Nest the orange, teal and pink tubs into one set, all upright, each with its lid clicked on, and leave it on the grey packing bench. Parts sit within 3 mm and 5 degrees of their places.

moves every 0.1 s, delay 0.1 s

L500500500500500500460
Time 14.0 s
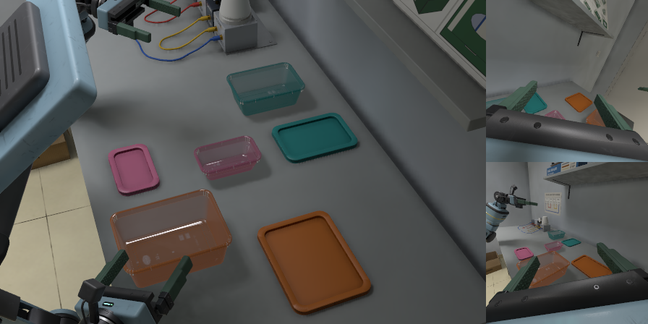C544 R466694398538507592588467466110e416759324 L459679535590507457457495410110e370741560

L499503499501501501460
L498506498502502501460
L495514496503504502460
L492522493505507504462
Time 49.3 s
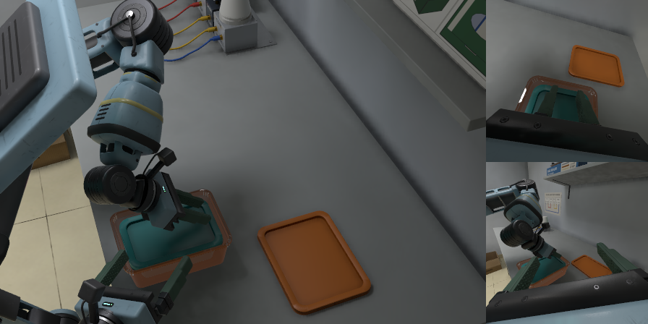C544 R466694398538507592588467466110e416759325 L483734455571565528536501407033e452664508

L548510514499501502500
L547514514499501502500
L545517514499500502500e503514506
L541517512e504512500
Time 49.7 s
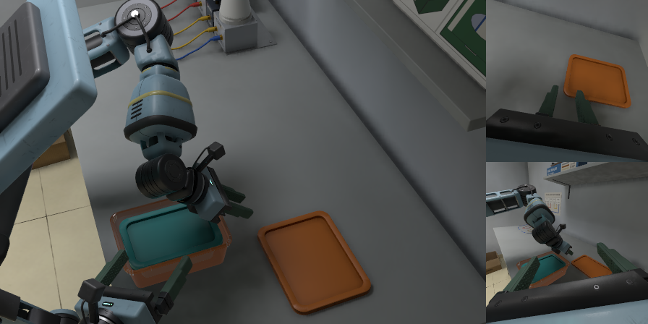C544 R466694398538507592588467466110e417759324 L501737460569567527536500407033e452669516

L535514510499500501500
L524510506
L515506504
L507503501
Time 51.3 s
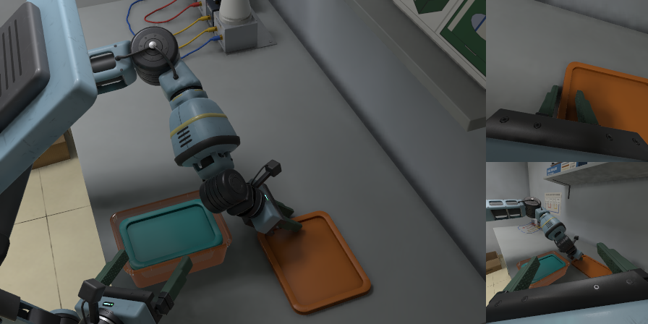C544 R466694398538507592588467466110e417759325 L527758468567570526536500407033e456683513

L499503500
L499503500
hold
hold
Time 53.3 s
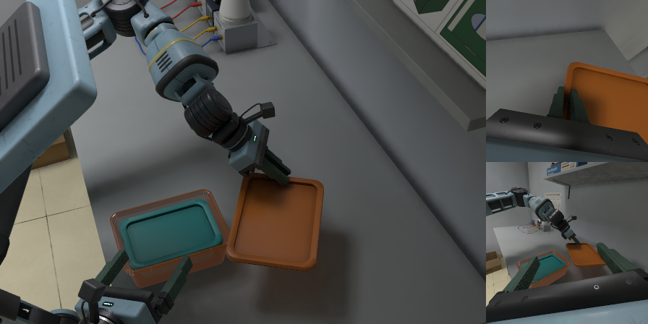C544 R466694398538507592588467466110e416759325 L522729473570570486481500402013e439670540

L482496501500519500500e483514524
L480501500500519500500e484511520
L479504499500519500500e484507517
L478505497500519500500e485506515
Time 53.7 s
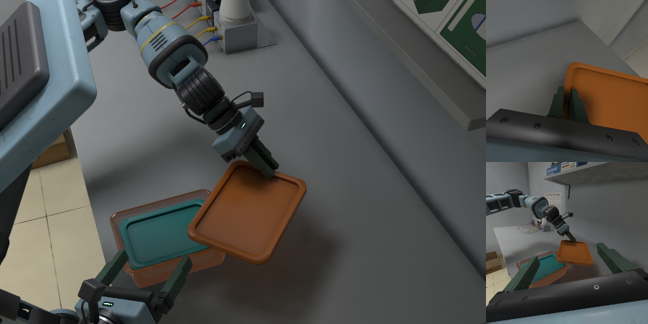C544 R466694398538507592588467466110e416759325 L514726473563570467454500411013e431673550

L477507497500519500500e487507513
L477508496500519500500
L476509495500519500500
L475509494500518500500
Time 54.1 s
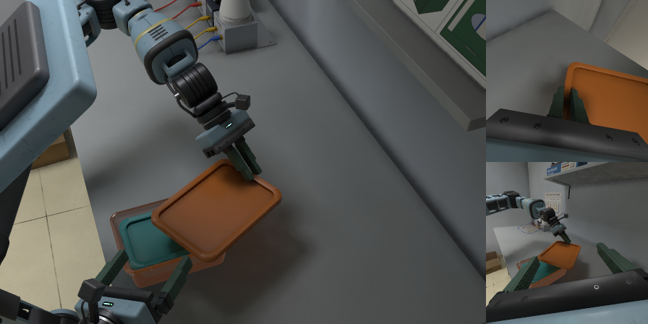C544 R466694398538507592588467466110e416759325 L504729472552570451431500427013e425676556

L474508493500518500500
L474508493500519500500
L475508493500518500500
L478507494500515500500
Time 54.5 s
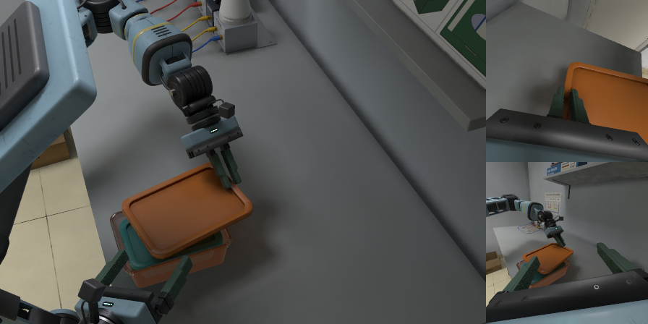C544 R466694398538507592588467466110e416759325 L495732469539570440416500446013e422682559

L484505495500510500500
L490503497500506500500
L495501499500503501500
hold
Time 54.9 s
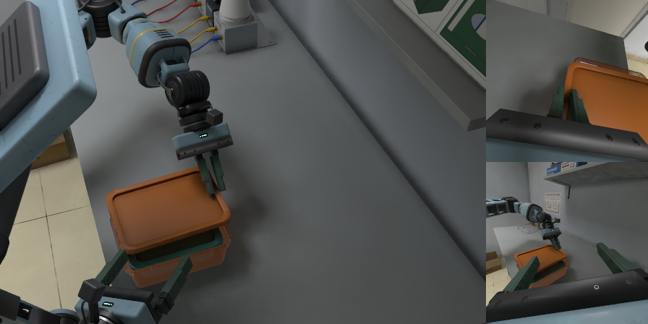C544 R466694398538507592588467466110e416759325 L486735467526570433407500463013e421685561

L500500500
hold
hold
L499500498
L499501495
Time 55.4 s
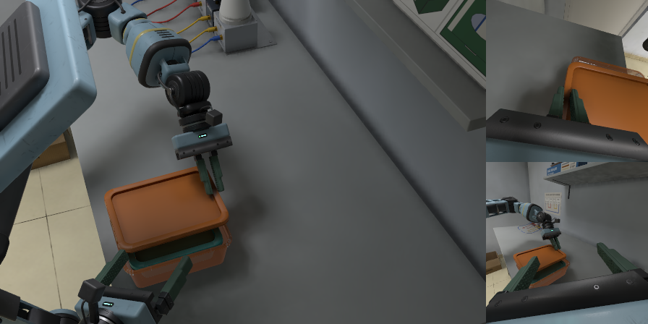C544 R466694398538507592588467466110e416759325 L486735467525570433407499464013e421685561

L498502491
L497502489499500500500e505495496
L498501491
L499501494
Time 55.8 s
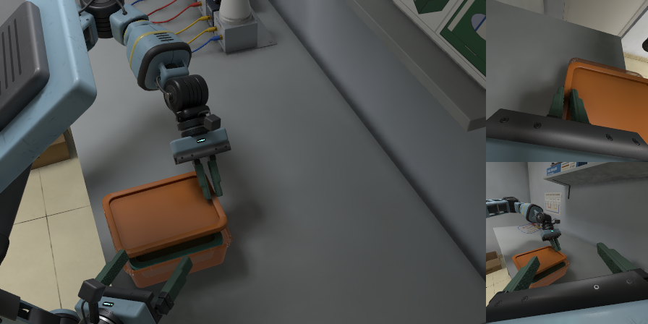C544 R466694398538507592588467466110e416759325 L485735464525570433407499464013e422684560

L499501497
hold
hold
hold
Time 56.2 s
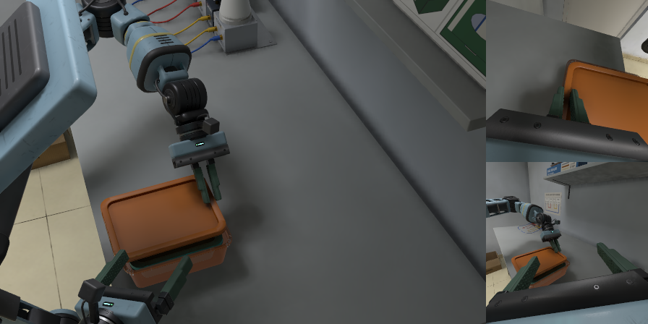C544 R466694398538507592588467466110e416759325 L484736462525570433407499464013e423683559

L501499498
L503499495499500499500
L504498491499501498500
L505498489498501497500
L505500491
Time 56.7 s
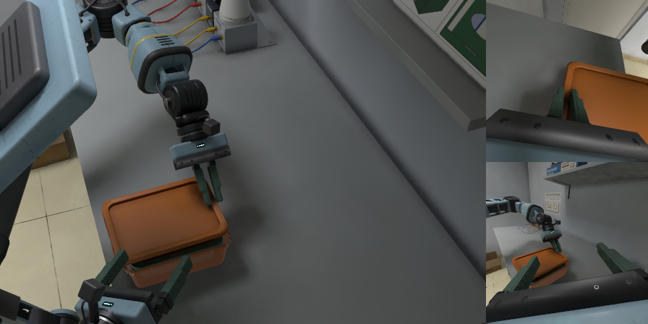C544 R466694398538507592588467466110e416759325 L485735460526569432406500465013e425683558

L504503494499499499500
L502504497
L501503499
L501502498
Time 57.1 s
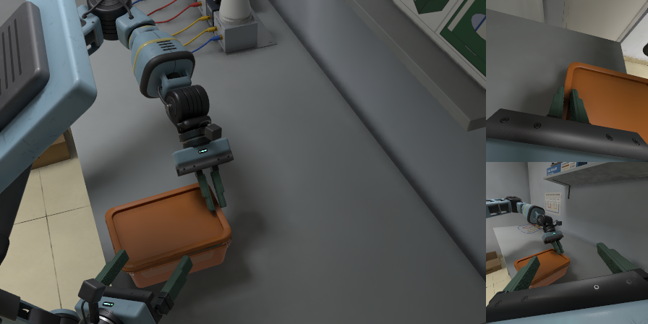C544 R466694398538507592588467466110e416759325 L487736457528567431407502464013e427683556

L503501495
L504501497500500499500
L505501501
L504502502501500500500
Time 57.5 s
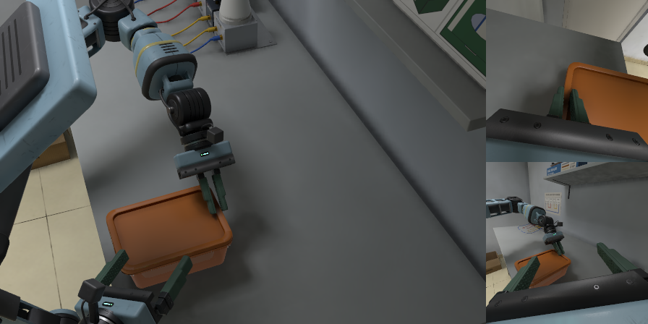C544 R466694398538507592588467466110e416759325 L488737456527567431406502465013e428684555

L502504501501500502500
L500504500501500502500
L499504500502500502510
L499503500502500502509
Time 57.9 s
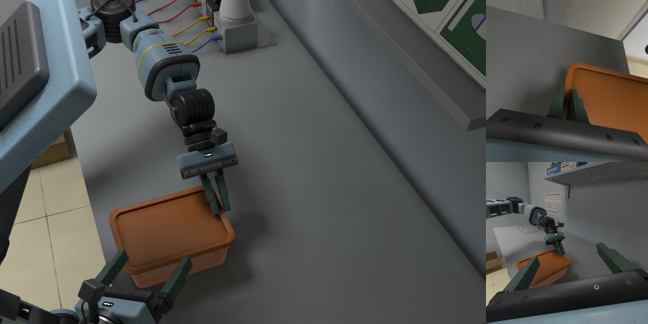C544 R466694398538507592588467466110e416759325 L489738456526568432406501465013e429684555

hold
hold
hold
L500498500
L500497500
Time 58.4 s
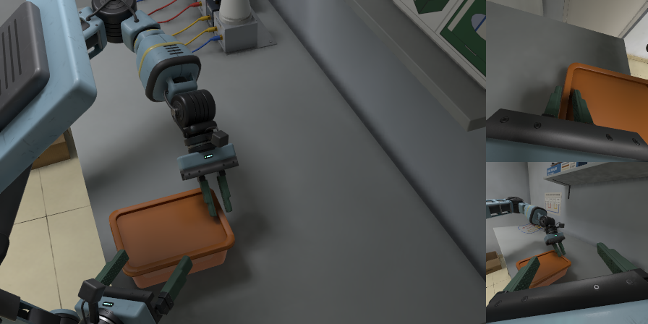C544 R466694398538507592588467466110e416759325 L489739456525570433406500465022e430684554

L499494500
L497492499
L491492496
L483494493501500501500
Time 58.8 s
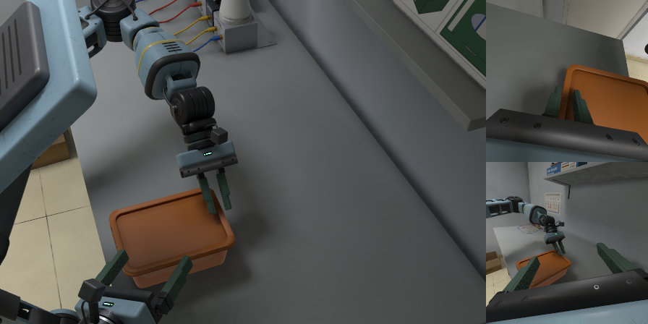C544 R466694398538507592588467466110e416759325 L488737456525570433406500465022e429683554

L473496490503500501500e497486499
L466498487503500501500e497482498
L462500485503500501500
L463502485503501501500
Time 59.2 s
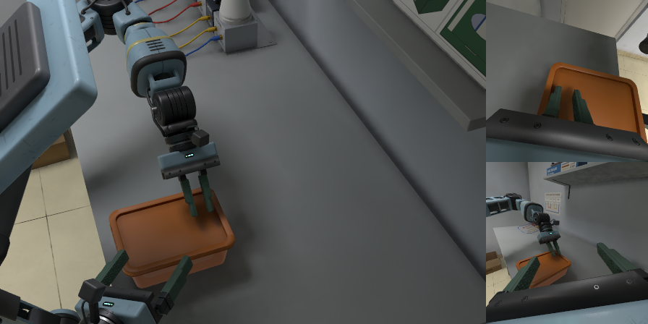C544 R466694398538507592588467466110e416759325 L478735452525572435407500464022e428678554

L470506488503501501500
L478509491502500501500
L488511495501500501500
L494512498e504501497
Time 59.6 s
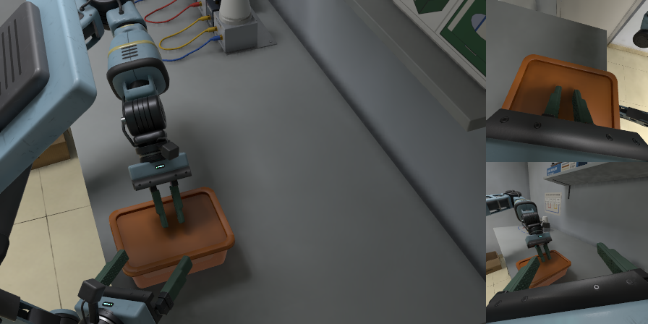C544 R466694398538507592588467466110e416759325 L465737447524575438406500465022e429675552

L498509500
L500506500
hold
hold
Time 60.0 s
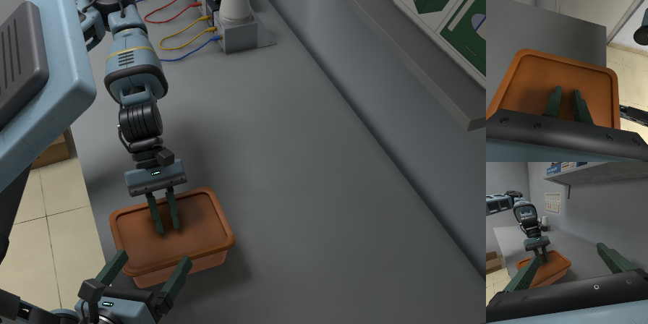C544 R466694398538507592588467466110e416759325 L463740447524575438406500465022e430675552

hold
L500505500501500501500
L500507500502500501500
L500510500
L500513500503500501500
L500515500503500502500
